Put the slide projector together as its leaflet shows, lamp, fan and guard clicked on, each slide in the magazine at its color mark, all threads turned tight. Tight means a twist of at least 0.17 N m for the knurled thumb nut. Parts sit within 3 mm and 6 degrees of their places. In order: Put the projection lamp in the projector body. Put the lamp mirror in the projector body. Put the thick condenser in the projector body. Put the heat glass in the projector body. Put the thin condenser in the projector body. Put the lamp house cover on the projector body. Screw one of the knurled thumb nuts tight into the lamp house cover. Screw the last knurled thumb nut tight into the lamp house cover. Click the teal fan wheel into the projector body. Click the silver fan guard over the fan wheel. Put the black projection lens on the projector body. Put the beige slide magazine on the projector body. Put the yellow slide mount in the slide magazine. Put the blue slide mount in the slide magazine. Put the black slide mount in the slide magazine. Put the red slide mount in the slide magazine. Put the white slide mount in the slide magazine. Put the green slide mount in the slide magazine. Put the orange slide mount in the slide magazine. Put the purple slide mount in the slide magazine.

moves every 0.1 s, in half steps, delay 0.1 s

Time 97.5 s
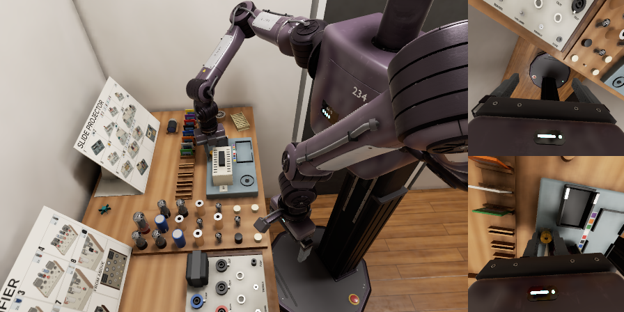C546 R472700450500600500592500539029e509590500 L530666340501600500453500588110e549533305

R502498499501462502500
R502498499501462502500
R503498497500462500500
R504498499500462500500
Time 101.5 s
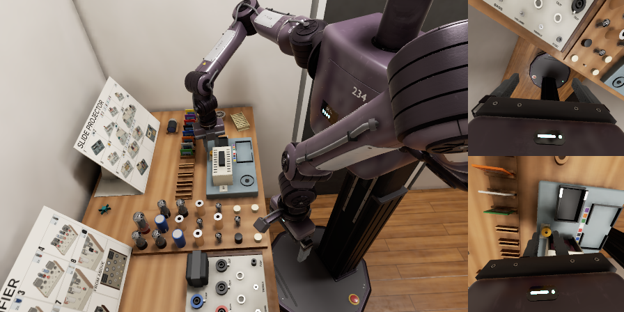C546 R472689450500600500597500524029e513588502 L529666340501600500453500588110e549533305

R500444516500490500500
R493470536500480500500
R488496558500468500514
R485518577500458500500
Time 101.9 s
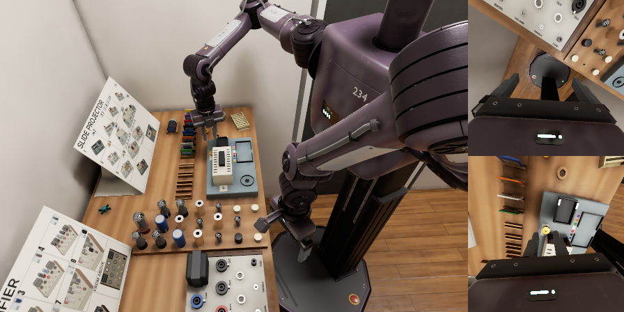C546 R469683460500600500591500542029e519585505 L530666340501600500453500588110e549533305

R482530586500454500500
R481536588501452502500
R482538586501452502500
R482540586500452500500
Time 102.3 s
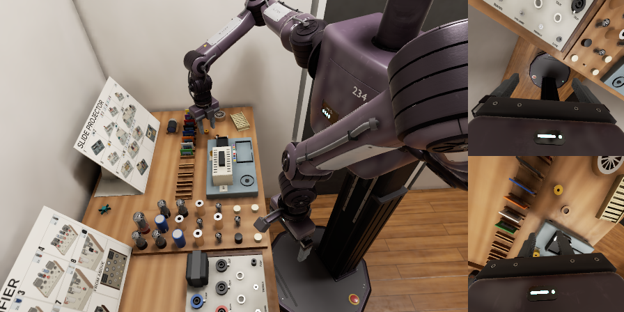C546 R465690478500600500573500568043e522583507 L530666340501600500453500588110e549533305

R483542583500454500500
R485546571501460502500
R490550554501468502500
R495542529501482502500
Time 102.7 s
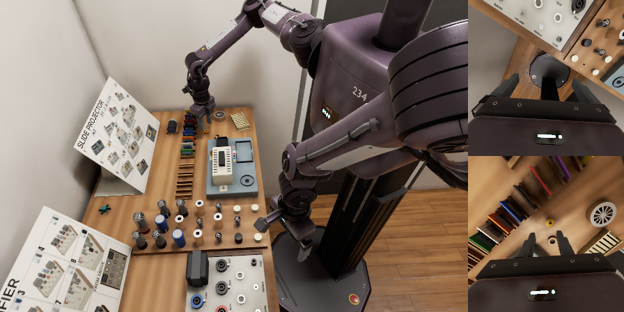C546 R461701494501600500549500587043e519585505 L530666340501600500453500588110e549533305

R499528511501492502500
R501514502
hold
hold
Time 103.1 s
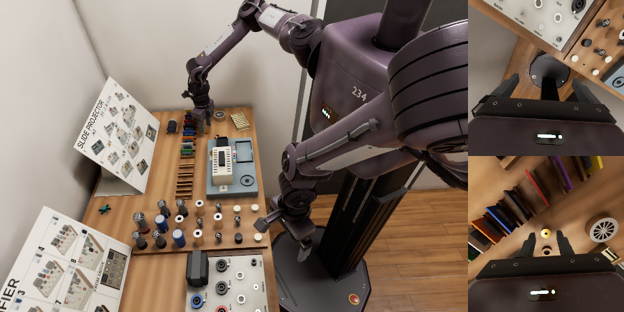C546 R461705495500600500546500589043e517587505 L530666340501600500453500588110e549533305

hold
R504510499
R504520499
R504524499498500501500
R503520500
